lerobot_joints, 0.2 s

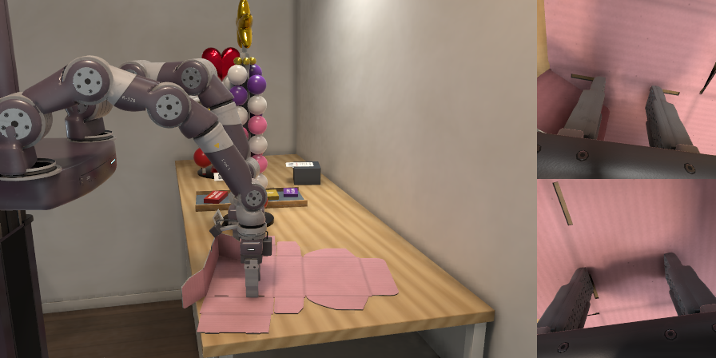R joints -14 61 36 50 0 32 15, 513 -75 15, 0 0 -100, 1 100 0, 76. L joints -10 69 7 85 0 20 -81, 486 115 24, -1 0 -100, 100 -1 -1, 44. Torso joints 785. Base. Camera 584 -1220 572, -3 97 -25, 100 2 -1
{"right_j1.pos": -14.1, "right_j2.pos": 61.4, "right_j3.pos": 36.5, "right_j4.pos": 49.8, "right_j5.pos": -0.2, "right_j6.pos": 32.1, "right_j7.pos": 14.8, "right_grip.pos": 81, "left_j1.pos": -9.9, "left_j2.pos": 68.9, "left_j3.pos": 6.8, "left_j4.pos": 84.6, "left_j5.pos": -0.1, "left_j6.pos": 20.2, "left_j7.pos": -80.8, "left_grip.pos": 47, "t1.pos": 785.2, "forward.pos": 0.0, "left.pos": 0.0, "turn_left.pos": 0.0}

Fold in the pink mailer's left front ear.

{"right_j1.pos": -14.1, "right_j2.pos": 62.9, "right_j3.pos": 36.4, "right_j4.pos": 49.0, "right_j5.pos": -0.1, "right_j6.pos": 31.6, "right_j7.pos": 14.2, "right_grip.pos": 81, "left_j1.pos": -13.7, "left_j2.pos": 67.8, "left_j3.pos": 7.9, "left_j4.pos": 86.3, "left_j5.pos": 0.7, "left_j6.pos": 18.5, "left_j7.pos": -77.6, "left_grip.pos": 47, "t1.pos": 784.3, "forward.pos": 0.0, "left.pos": 0.2, "turn_left.pos": 0.0}
